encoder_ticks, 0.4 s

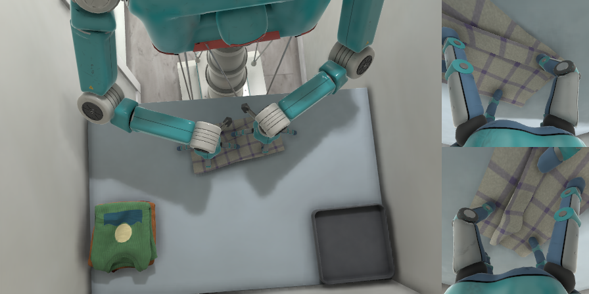R joints 29 23 -56 102 37 -96 72, 333 -115 813, 0 0 -100, 99 -13 0, 81, tips 0 -49 123, 91 0 113, 0 45 123, -91 0 113. L joints 24 11 -53 98 26 -102 55, 317 63 813, 0 1 -100, -99 13 0, 82, tips 0 51 123, 95 0 110, 0 -44 123, -96 0 108. Torso joints 554. Base. Camera 482 -100 1932, -13 2 -99, 16 99 0
2378,2314,1408,3203,2468,961,2869,81,0,-49,123,91,0,113,0,45,123,-91,0,113,2326,2178,1448,3163,2346,892,2670,82,0,51,123,95,0,110,0,-44,123,-96,0,108,554,0,0,2048

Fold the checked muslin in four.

2372,2314,1402,3210,2461,955,2876,109,0,-55,123,95,0,109,0,66,121,-95,0,109,2317,2181,1443,3174,2341,890,2674,107,0,56,123,97,0,108,0,-61,122,-97,0,108,553,0,0,2048
